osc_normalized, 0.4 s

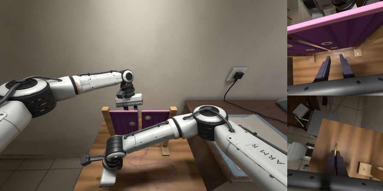R 302 176 815, -4 34 -94, 99 11 0, 5. L 485 52 947, -34 -13 -93, 0 99 -14, 32. Base. Head 0 35. Camera 158 0 1374, 82 0 -58, 0 -100 0

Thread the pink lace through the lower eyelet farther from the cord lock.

[0.011, -0.031, 0.126, 0.002, 0.000, -0.106, 1.00, -0.030, 0.000, -0.007, 0.000, 0.000, 0.000, 0.50, 0.000, 0.000, 0.000, 0.000, 0.000]
